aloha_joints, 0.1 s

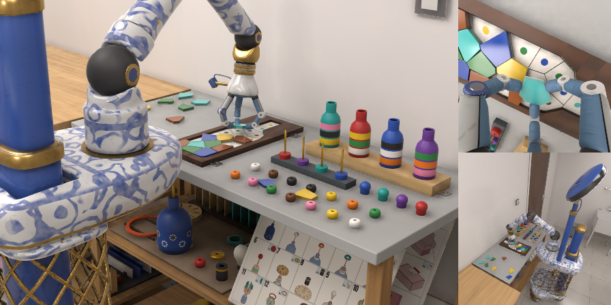R joints -16 50 -5 87 3 56 17, 529 95 32, -20 -7 -98, 97 -13 -19, 39, tips 0 -30 133, 24 13 133, -23 13 133. Torso joints 518. Base. Camera -812 -1275 708, 64 67 -36, 72 -69 0
[-0.276, 0.873, -0.095, 1.512, 0.058, 0.969, 0.298, 0.28, 0.000, -0.030, 0.133, 0.024, 0.013, 0.133, -0.023, 0.013, 0.133, 0.518, 0.000, 0.000, 0.000]

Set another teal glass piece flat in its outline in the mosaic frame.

[-0.278, 0.872, -0.096, 1.514, 0.058, 0.966, 0.301, 0.17, 0.000, -0.028, 0.132, 0.019, 0.011, 0.131, -0.018, 0.012, 0.131, 0.518, 0.000, 0.000, 0.000]
